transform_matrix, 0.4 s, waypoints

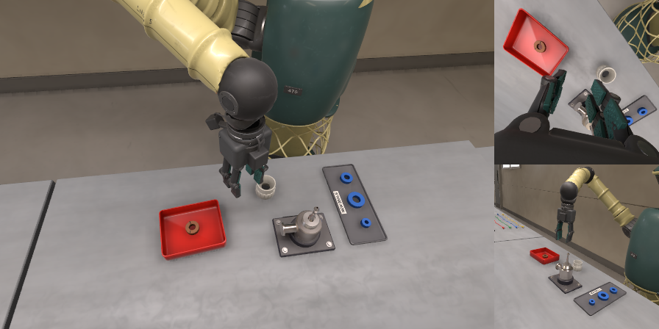R 631 -52 1021, 1 0 -100, -78 62 -1, 47. Base. Camera 931 20 1498, -57 -13 -81, -26 96 4
matrix: -0.622 -0.783 0.010 0.631 -0.783 0.623 0.001 -0.052 -0.007 -0.007 -1.000 1.021; gripper: 0.047
base: 0.000 0.000 0.000

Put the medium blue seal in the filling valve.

matrix: -0.344 -0.939 0.005 0.570 -0.939 0.344 0.009 0.031 -0.010 -0.002 -1.000 1.059
